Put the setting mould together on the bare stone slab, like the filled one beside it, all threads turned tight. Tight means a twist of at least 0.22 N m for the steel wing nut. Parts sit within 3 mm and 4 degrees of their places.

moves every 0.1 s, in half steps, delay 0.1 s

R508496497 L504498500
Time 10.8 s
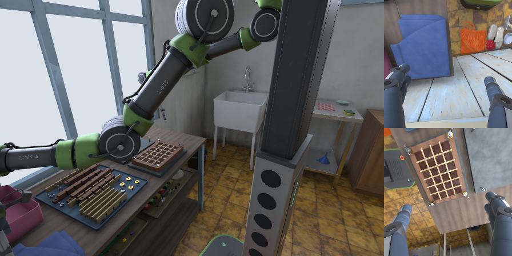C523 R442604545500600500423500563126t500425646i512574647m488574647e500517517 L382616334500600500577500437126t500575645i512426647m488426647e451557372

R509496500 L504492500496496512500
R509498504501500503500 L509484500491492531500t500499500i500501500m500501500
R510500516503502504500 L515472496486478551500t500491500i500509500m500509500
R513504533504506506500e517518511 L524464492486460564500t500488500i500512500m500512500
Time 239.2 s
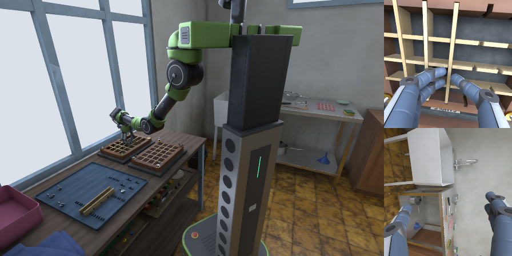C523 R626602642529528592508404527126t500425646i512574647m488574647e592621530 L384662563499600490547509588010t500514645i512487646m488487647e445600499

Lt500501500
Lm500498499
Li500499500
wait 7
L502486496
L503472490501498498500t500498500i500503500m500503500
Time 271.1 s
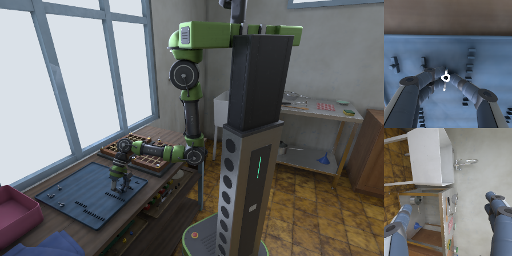C523 R627602642529528592508404527126t500425646i512574647m488574647e592621530 L408671451500600499450499413007t500511645i512488646m488487646e502621460

hold
hold
hold
hold
L498488504504494515500
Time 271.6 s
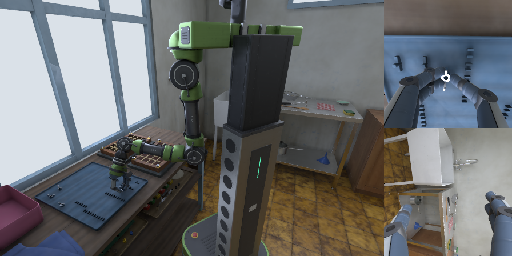C523 R627602642529528592508404527126t500425646i512574647m488574647e592621530 L408670451500600499450499413007t500511645i512488646m488487646e502621460

L499474511506486529500
L497448523511466541500
L494424539518444545500
L488414556532420543500
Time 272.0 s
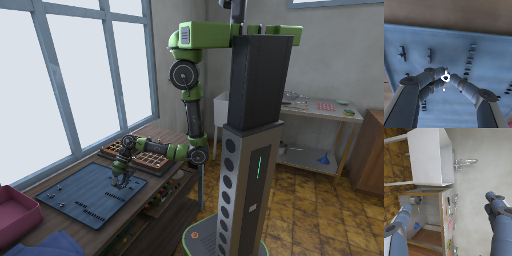C523 R627602642529528592508404527126t500425646i512574647m488574647e592621530 L406663455481598503465496406007t500511645i512488646m488487646e508621459

L483420572545404540500
L478444581558394535500
L476468584567392531500
L476488586573392523500t500495499i500505498m500506498
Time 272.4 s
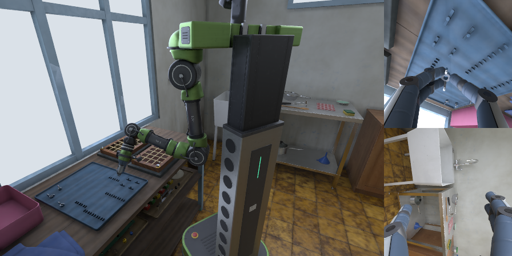C523 R627602642529528592508404527126t500425646i512574647m488574647e592621530 L402652468455588512520523405007t500511645i512488646m488487646e505621458

L476496586579394516500
L475500588581396507500
L475502588582400500500
L475502588582402491500
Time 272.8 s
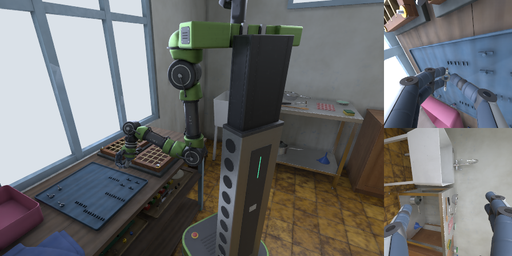C523 R627602642529528592508404527126t500425646i512574647m488574647e592621530 L398652483439577517562560450007t500512646i512488646m488488646e500622459

L475500588580404482500
L472498589576402468500
L471498591571400455500
L468498591562396441500
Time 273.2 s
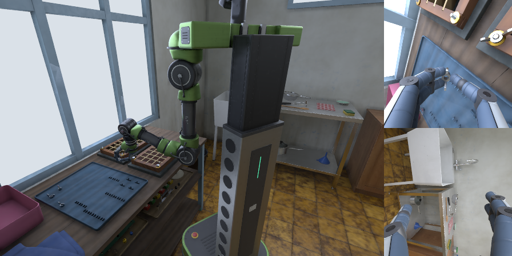C523 R627602642529528592508404527126t500425646i512574647m488574647e592621530 L393652497440579515580557519007t500512646i512488646m488488646e491622461

L468498593553394433500
L468496591544392433500
L469496590536392435500
L473496578524398443500
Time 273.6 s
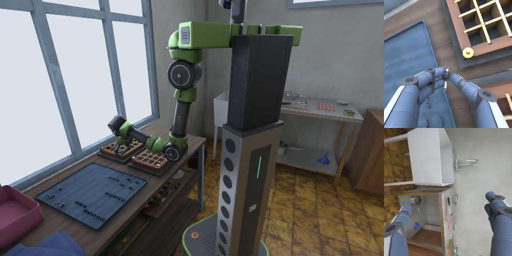C523 R626602642529528592508404527126t500425646i512574647m488574647e592621530 L388652512465593508563517576007t500512646i512488646m488488646e475620467

L476496566513412446500
L482496549500436451500
L488496530493458456500
L495496515493478470500
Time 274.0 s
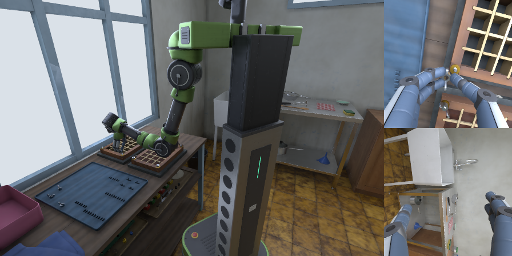C523 R627602642529528592508404527126t500425646i512574647m488574647e592621530 L385652522492600501529501596007t500512646i512488646m488488646e463616473

L497498505
L500498500498498495500
hold
hold
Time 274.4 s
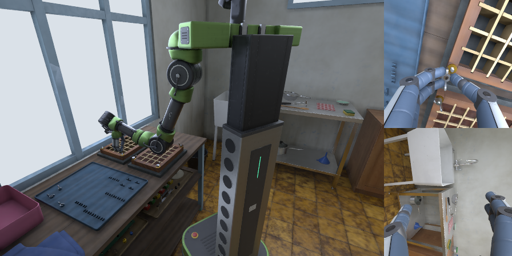C523 R626602642529528592508404526126t500425646i512574647m488574647e592621530 L385652522499600499525501597007t500512646i512488646m488488646e459615474

hold
L504502506
L505506513503500499500
L505510516
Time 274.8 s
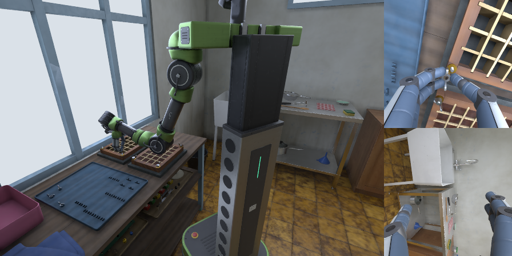C523 R626602642529528592508404527126t500425646i512574647m488574647e592621530 L385652523499600499525501597007t500512646i512488646m488488646e459615475

L505514513
L503514508
L503514504
L502514501
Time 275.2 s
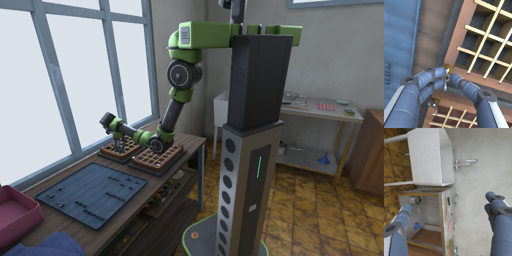C523 R626602642529528592508404527126t500425646i512574647m488574647e592621530 L386655525499600500525500597007t500512646i512488646m488488646e460615475

L500512500
L500508500
L501506498
L501504498
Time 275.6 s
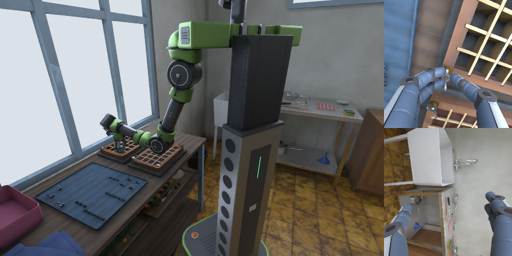C523 R626602642529528592508404527126t500425646i512574647m488574647e592621530 L385656525499600500525500597007t500512646i512488646m488488646e460615475

L501506498
hold
hold
hold
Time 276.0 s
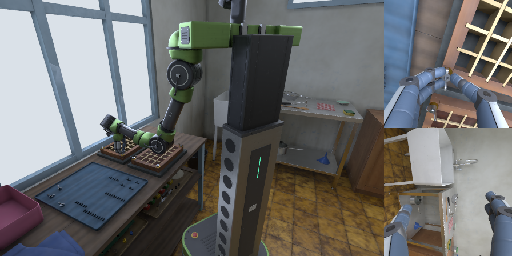C523 R626602642529528592508404527126t500425646i512574647m488574647e592621530 L385657525499600500525500597007t500512646i512488646m488488646e460615475

hold
hold
L503498499
L503496499
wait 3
L501502498
L501504498
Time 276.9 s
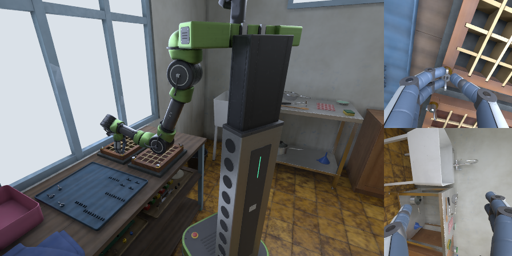C523 R626602642529528592508404527126t500425646i512574647m488574647e592621530 L386657525499600500525500597007t500512646i512488646m488488646e460615475

L501506498
L501506498t500495498i500503499m500503499
Lt500498500i500501500m500501500
Lt500501500i500499500m500499500
